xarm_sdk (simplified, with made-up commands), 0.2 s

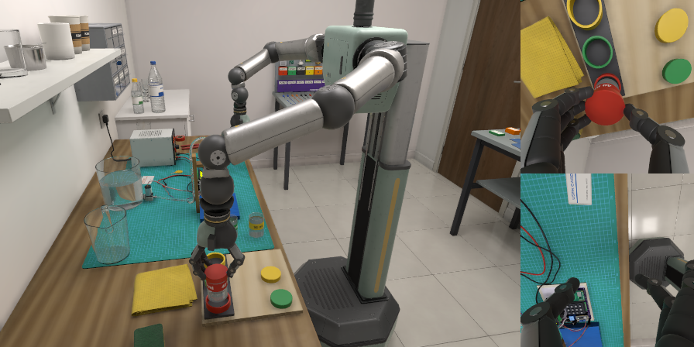R 441 -333 138, 0 0 -100, -100 1 0, 80, tips 0 -50 145, 23 102 129, 0 48 146, -23 102 130. L 599 528 130, 3 -2 -100, -94 33 -4, 51, tips 0 31 144, 23 -28 146, 0 -37 147, -23 -30 146. Base. Camera 613 1211 710, -15 -89 -42, -99 17 1
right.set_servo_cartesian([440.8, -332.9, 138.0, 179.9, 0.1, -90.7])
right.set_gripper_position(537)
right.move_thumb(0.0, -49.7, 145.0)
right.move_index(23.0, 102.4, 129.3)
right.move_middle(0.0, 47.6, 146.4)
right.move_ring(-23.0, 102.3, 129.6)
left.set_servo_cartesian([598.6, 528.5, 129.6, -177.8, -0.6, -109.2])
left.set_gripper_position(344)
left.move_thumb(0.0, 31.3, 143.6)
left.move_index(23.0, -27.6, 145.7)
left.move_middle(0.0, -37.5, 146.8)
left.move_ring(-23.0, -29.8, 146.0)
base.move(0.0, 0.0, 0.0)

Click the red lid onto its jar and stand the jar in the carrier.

right.set_servo_cartesian([441.0, -333.3, 137.7, 179.9, 0.2, -90.7])
right.set_gripper_position(539)
right.move_thumb(0.0, -49.8, 145.1)
right.move_middle(0.0, 48.0, 146.4)
right.move_ring(-23.0, 102.3, 129.8)
left.set_servo_cartesian([598.7, 530.7, 129.3, -177.9, -0.6, -109.0])
left.set_gripper_position(243)
left.move_thumb(0.0, -12.6, 121.7)
left.move_index(23.0, -6.2, 139.3)
left.move_middle(0.0, -5.2, 138.7)
left.move_ring(-23.0, -5.6, 138.8)
base.move(0.0, 0.1, 0.0)
